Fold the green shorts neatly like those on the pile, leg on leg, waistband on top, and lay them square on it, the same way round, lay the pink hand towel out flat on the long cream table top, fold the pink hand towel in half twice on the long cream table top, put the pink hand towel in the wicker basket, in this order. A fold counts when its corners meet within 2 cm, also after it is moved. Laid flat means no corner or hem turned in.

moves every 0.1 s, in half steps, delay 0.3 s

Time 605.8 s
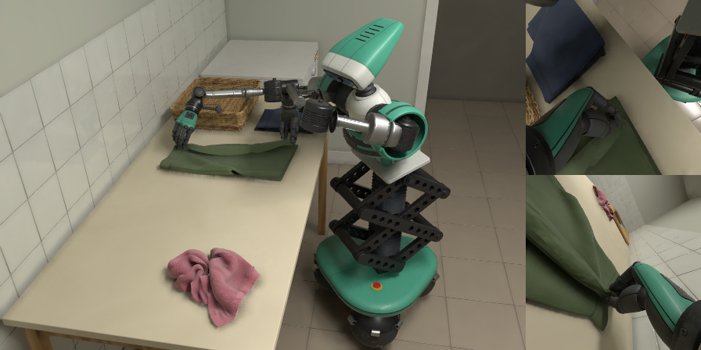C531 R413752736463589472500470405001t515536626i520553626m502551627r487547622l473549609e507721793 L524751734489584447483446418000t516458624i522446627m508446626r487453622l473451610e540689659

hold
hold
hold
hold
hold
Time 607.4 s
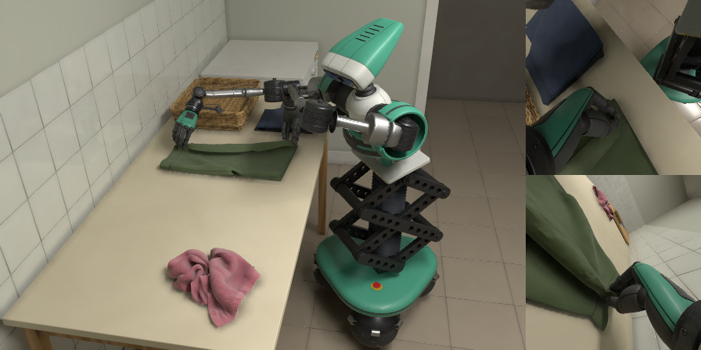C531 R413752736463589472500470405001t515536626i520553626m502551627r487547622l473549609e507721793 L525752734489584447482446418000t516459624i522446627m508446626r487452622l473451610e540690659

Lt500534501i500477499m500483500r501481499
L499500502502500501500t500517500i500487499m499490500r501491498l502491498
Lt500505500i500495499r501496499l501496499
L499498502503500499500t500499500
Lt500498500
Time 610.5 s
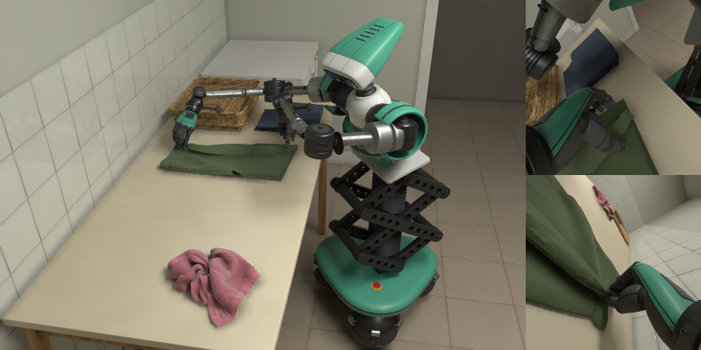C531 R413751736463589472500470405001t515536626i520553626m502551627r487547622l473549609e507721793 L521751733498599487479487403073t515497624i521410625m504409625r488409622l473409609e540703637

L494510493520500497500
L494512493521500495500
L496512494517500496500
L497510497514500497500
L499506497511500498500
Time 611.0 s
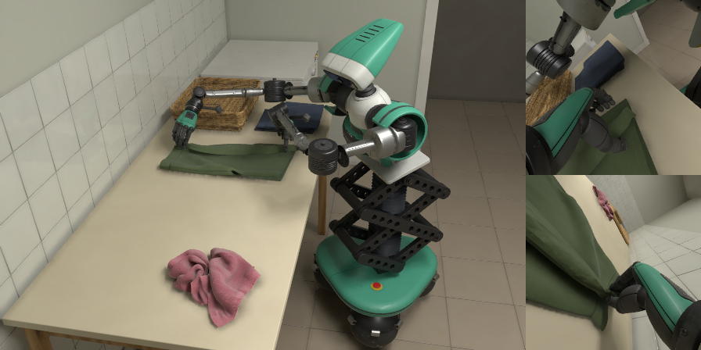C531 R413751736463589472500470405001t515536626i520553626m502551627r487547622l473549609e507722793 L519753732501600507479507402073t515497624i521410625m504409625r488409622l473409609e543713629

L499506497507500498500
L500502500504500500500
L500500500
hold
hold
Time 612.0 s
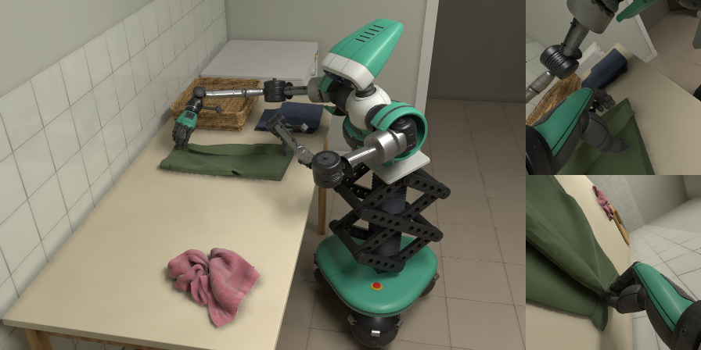C531 R413751736463589472500470405001t515536626i520553626m502551627r487547622l473549609e507722793 L518755732505598521480521404073t515497624i521410625m504409625r488409622l473409609e546721625

L503500525
L505498527e490490520
L505498527
L505498527
L503500525
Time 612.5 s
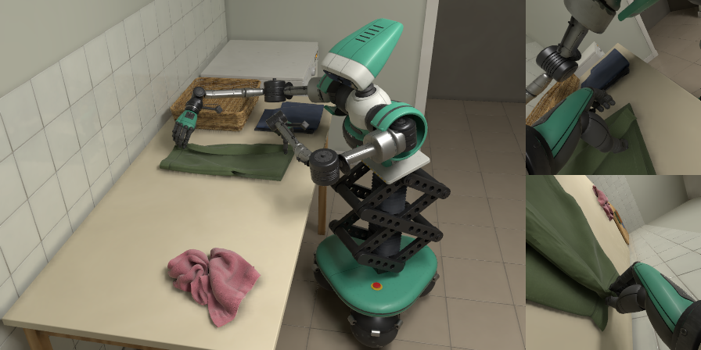C531 R413751736463589472500470405001t515536626i520553626m502551627r487547622l473549609e507722793 L519755738505598520480521404073t515497624i521410625m504409625r488409622l473409609e544721629

L503500525
L503500527
L503498527
L501498526
L496498526
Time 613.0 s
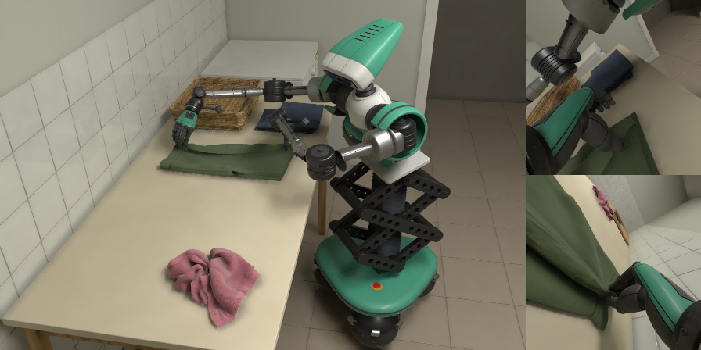C531 R413752736463589472500470405001t515536626i520553626m502551627r487547622l473549609e507722793 L520755745505598520480521404073t515497624i521410625m504409625r488409622l473409609e542720634

L493498525500498500500
L487496518498496499500
L482498513499492497500
L477498511501492498500
L476500508500494500500
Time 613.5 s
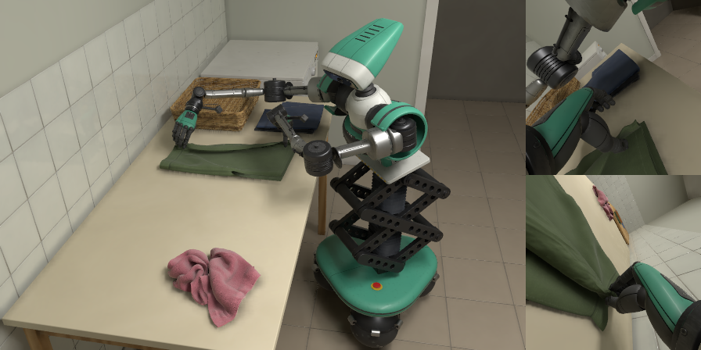C531 R413751736463589472500470405001t515536626i520553626m502551627r487547622l473549609e507722793 L519755752505598519481520404073t515497624i521410625m504409625r488409622l473409609e540719642

L476498508500494500500e498492512
L474498505500494500500e498492512
L479500505500496500500e498496512
L483500504500496500500
L486500503
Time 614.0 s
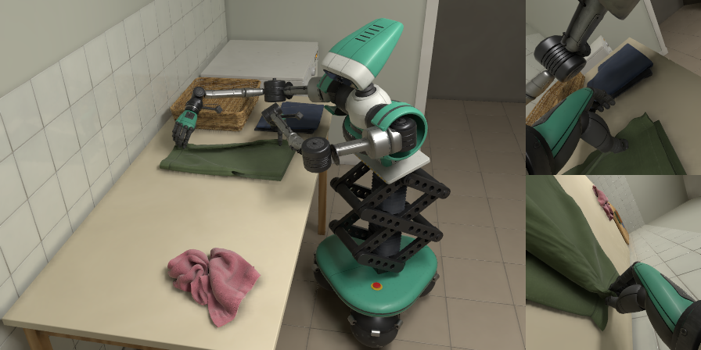C531 R413751736463589472500470405001t515536626i520553626m502551627r487547622l473549609e507721793 L513755754505598520487520403073t515497624i521410625m504409625r488409622l473409609e539718645

L490498503500498500500
hold
hold
L500500500
hold
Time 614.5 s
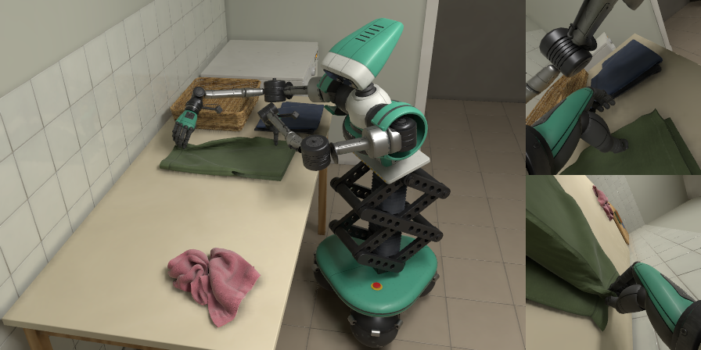C531 R413752736463589472500470405001t515536626i520553626m502551627r487547622l473549609e507721793 L509755755505598520490520403073t515497624i521410625m504409625r488409622l473409609e539718647

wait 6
Rt502523492i500488496m502493496r500502500l499502500
R502498501t501507497i501503500m501506499r500509501l496511502
Rt500486499i501520501m500525501r498525502l498527501
Rt500477499i501524500m501526499r499531501l501528500
R502498501t500474499i500521498m501521498r501523499
Rt500486499i500512498l502510498
R501498503t500496500i500505499r501504499
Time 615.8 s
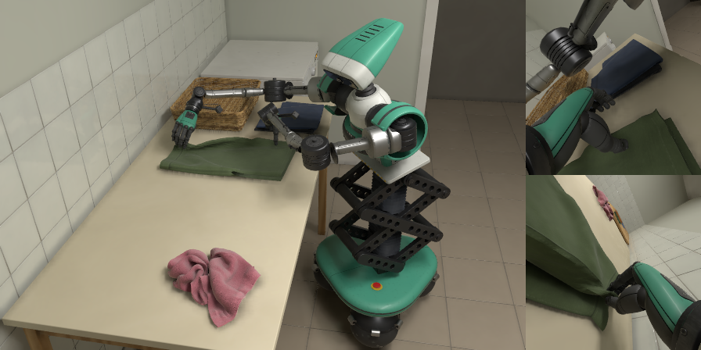C531 R413751736463589472500470405008t515536625i521559627m503560627r487557623l469561611e507721793 L509755755504598520490520403073t515497624i521410625m504409625r488409622l473409609e539718647

hold
hold
R502498501t500501500
hold
hold
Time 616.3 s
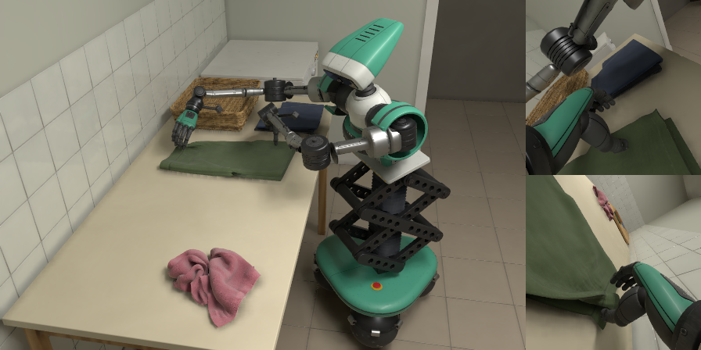C531 R413751737463589472500470405053t515512625i521580625m504581625r487581622l472582609e507721794 L509755755504598520490520403073t515497624i521410625m504409625r488409622l473409609e539718647

R500496500498498499500
hold
R502498501
hold
hold
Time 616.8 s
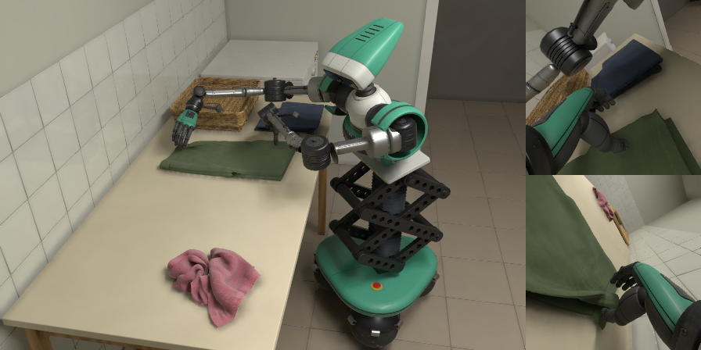C531 R413751737464589471501469405052t515513625i521580625m504581625r487581622l472583609e507721793 L509755755504598520490520403073t515497624i521410625m504409625r488409622l473409609e539718647

hold
R501494503504504500500
R502486505507506498500
R504476508507508498500
R507472511510510495500
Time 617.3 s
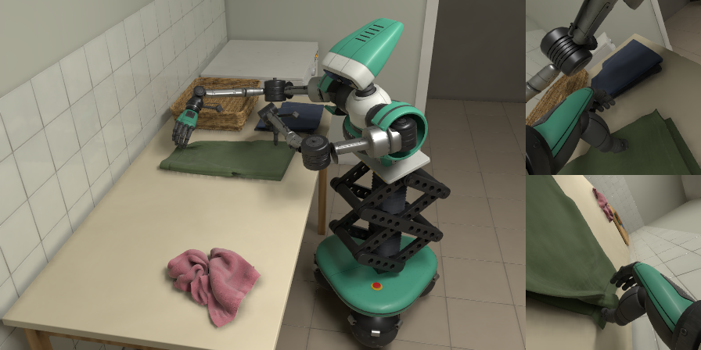C531 R413751737464589472501470405052t515513624i521580625m504581625r487581622l472583609e507721794 L509755755504598520490520403073t515497624i521410625m504409625r488409622l473409609e539718647

R510464512513512494500
R515458512515514495500
R517458511515516493500
R518458509512518490500
R523460507511518487500
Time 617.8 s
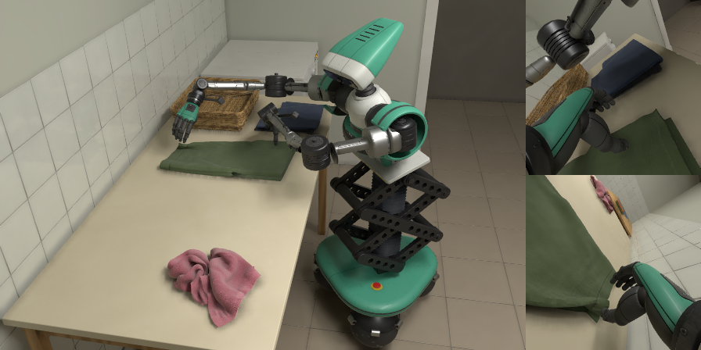C531 R415744740465592484490479403052t515513624i521580625m504581625r487581622l472583609e509717797 L509755755504598520490520403073t515497624i521410625m504409625r488409622l473409609e539718647

R526462504511518487500
R529462502511518489500e510472514
R529464502508516490500
R526468504507512492500
R523474502505510493500
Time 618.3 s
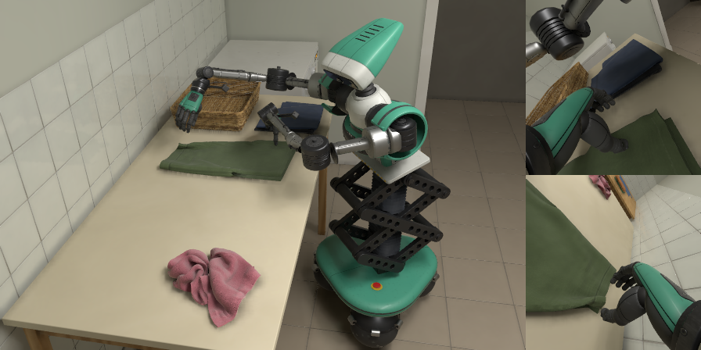C531 R421733742473596500473492404052t515513624i521580625m504581625r487581622l472583609e510711800 L509755755504598520490520403073t515497624i521410625m504409625r488409622l473409609e539718647

R517482500504508495500
R513486500503506497500
hold
R503498499501500498500
hold
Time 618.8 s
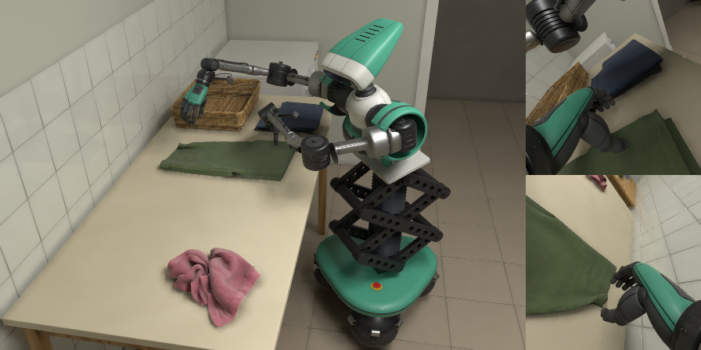C531 R428727743479598508463499407052t515513624i521580625m504581625r487581622l472583609e512706803 L509755755504598520490520403073t515497624i521410625m504409625r488409622l473409609e538718647

R500498500
L501498498
L501490496502502501500e499492497
L503482493502506501500e500484494
L507478481501510503500e501478485
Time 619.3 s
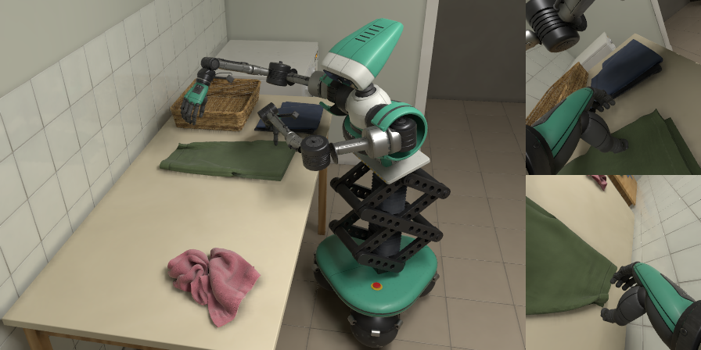C531 R428726743480598508462500407052t515513624i521580625m504581625r487581622l472583609e512706803 L509755755504598520490520403073t515497624i521410625m504409625r488409622l473409609e538718647

L508478469501510503500e503484475
L509484454501510503500e506496462
L508488443500508500500e511502455
L506494438500504500500e515504450
L502496437500502500500e517504449
